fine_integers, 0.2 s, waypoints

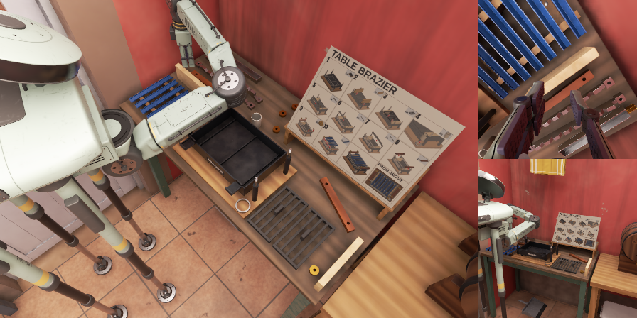R 573 353 159, 0 0 -100, 39 92 0, 35. Base. Camera 281 -621 1022, 25 48 -84, 89 -46 0
57264,35328,15919,6194,30781,-27,3550,0,0,0

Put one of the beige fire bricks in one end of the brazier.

57263,35328,15619,3487,31202,-24,3553,2,-14,0
